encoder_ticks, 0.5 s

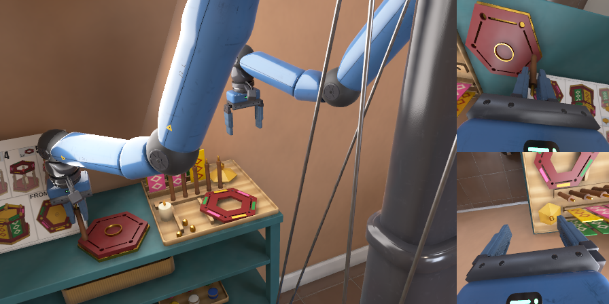R joints -22 26 78 0 -104 22, 554 -23 1004, 0 0 -100, 0 100 0, 94. L joints 40 17 72 7 -82 -44, 470 512 901, 17 -1 -99, 5 100 0, 21. Torso joints 832. Base. Camera -410 458 1450, 82 -36 -44, -42 -91 -5
1797,2348,2931,2048,865,2299,94,2507,2246,2869,2127,1110,1547,21,832,0,0,2048

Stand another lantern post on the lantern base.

1797,2347,2931,2048,865,2299,94,2506,2241,2910,2126,1075,1553,28,832,0,0,2048
